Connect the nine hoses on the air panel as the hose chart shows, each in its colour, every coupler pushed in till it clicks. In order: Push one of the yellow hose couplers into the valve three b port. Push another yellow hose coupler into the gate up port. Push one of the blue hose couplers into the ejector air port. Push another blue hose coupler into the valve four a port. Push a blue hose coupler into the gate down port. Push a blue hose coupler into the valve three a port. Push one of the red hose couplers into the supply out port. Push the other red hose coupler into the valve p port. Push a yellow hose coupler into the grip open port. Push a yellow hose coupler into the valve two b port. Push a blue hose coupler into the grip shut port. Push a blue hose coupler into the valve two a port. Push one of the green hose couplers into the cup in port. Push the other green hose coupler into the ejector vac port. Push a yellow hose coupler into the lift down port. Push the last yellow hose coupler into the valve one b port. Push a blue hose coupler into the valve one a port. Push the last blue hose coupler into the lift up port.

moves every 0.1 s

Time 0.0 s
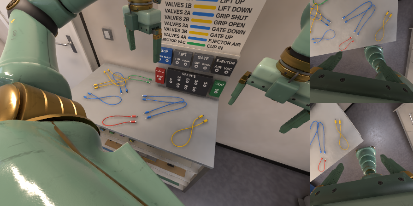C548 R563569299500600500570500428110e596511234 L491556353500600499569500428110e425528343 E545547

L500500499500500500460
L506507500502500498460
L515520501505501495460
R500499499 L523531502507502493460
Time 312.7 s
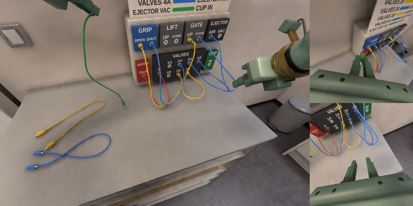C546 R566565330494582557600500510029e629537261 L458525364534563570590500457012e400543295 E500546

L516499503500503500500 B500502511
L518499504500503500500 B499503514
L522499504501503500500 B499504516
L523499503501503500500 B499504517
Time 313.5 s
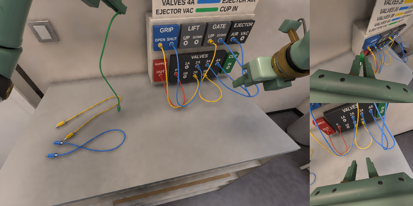C546 R566565330495582557600500510029e629537262 L476525368541563566585500448012e413541301 E500546

L531499503501505500500 B499505523
L531498502501505500500 B499505523
L531499502500504500500 B499505522
L530499501500504500500 B499504522
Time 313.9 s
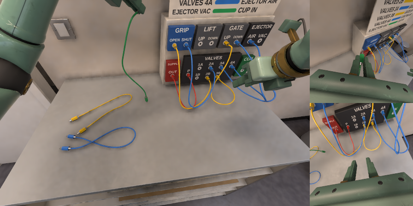C546 R566565330495582557600500509029e629537261 L492525369546563563581500441012e424539304 E500546

L529499500500504500500 B499504522
L527499500501504500500 B499505520
L525499500501504500500 B499504519
L523499499500504500500 B499503517
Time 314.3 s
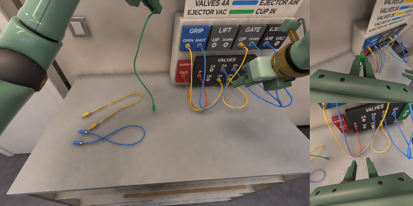C546 R566565330495582557600500509029e629537262 L503525370549563560577500437012e432538305 E500546

L521499499500503499500 B499503515
L518500499500502500500 B500503513
L513500499500502500500 B500503511
L511499499 B499502509
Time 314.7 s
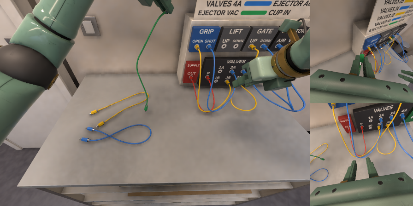C546 R566565329495582557600500510029e629537261 L512525370552563558574500433012e439536305 E500546

L508499498501501500500 B500501506
L505499498
hold
hold
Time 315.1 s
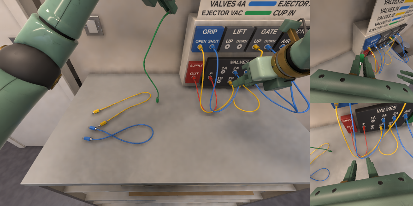C546 R566565329494582557600500510029e629537261 L515525369552563558574500432012e440536305 E500546

hold
hold
hold
hold
